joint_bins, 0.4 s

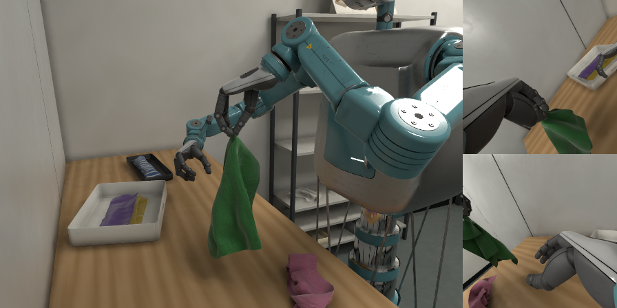R joints 32 55 -42 86 132 -45 -12, 472 -211 192, -23 87 -44, 97 26 0, 36, tips 15 21 124, 21 72 125, 4 72 125. L joints 74 24 -56 122 42 -99 55, 469 42 368, 16 -6 -99, -93 33 -17, 0, tips 14 -43 123, 24 -53 125, 5 -54 125. Torso joints 368. Base. Camera 746 718 532, -36 -89 -29, -93 38 -2

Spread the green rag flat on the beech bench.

127 129 129 128 129 127 126 96 128 128 128 128 128 128 128 128 128 129 126 127 128 127 127 129 0 128 128 128 128 128 128 128 128 128 128 127 124 128
